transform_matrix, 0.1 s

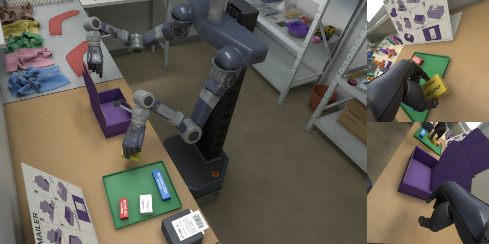R 516 -231 134, 0 0 -100, 24 97 0, 22, tips 15 21 125, 15 72 125, 6 43 74, -10 40 66, -21 39 59. L 540 285 98, 0 1 -100, -68 -73 0, 30, tips 15 -13 125, 15 -71 126, 6 -45 62, -10 -42 56, -22 -41 51. Base. Camera 771 1018 1087, -37 -59 -72, -89 45 10
right matrix: -0.971 0.240 0.001 0.516 0.240 0.971 0.001 -0.231 -0.001 0.001 -1.000 0.134; gripper: 0.022; thumb: 0.015 0.021 0.125; index: 0.015 0.072 0.125; middle: 0.006 0.043 0.074; ring: -0.010 0.040 0.066; little: -0.021 0.039 0.059
left matrix: 0.732 -0.681 0.001 0.540 -0.681 -0.732 0.005 0.285 -0.003 -0.005 -1.000 0.098; gripper: 0.030; thumb: 0.015 -0.013 0.125; index: 0.015 -0.071 0.126; middle: 0.006 -0.045 0.062; ring: -0.010 -0.042 0.056; little: -0.022 -0.041 0.051
base: 0.000 0.000 0.000

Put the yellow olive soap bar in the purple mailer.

right matrix: -0.971 0.240 0.001 0.516 0.240 0.971 0.001 -0.231 -0.001 0.001 -1.000 0.133; gripper: 0.021; thumb: 0.016 0.021 0.125; middle: 0.006 0.044 0.075
left matrix: 0.546 -0.838 -0.003 0.526 -0.838 -0.546 0.003 0.248 -0.004 0.000 -1.000 0.112; gripper: 0.015; thumb: 0.016 -0.026 0.123; index: 0.016 -0.060 0.123; ring: -0.010 -0.043 0.056
